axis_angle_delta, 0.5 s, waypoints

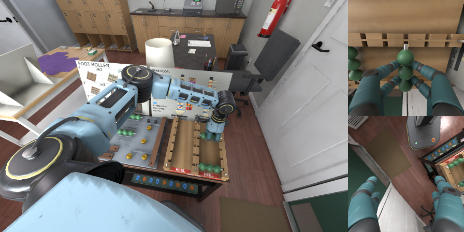R 316 -302 314, 0 0 -100, 16 99 0, 112, tips 19 -66 131, 19 66 131, -19 66 131, -19 -66 131. L 491 70 81, 0 1 -100, 91 41 0, 18, tips 18 16 131, 19 -18 130, -19 -18 131, -19 17 131. Base. Head 33 49. Camera 119 41 603, 55 36 -75, 55 -84 0

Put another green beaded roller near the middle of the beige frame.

right position: 0.0 0.1 0.0; rotation: -0.06 -0.14 0.99 0.9
left position: 0.0 0.0 -1.4; gripper: 0.4; thumb: 0.0 -1.0 -0.3; index: 0.0 1.5 -0.6; middle: 0.0 1.6 -0.6; ring: 0.0 -1.6 -0.6
base: 0.0 0.0 -0.1
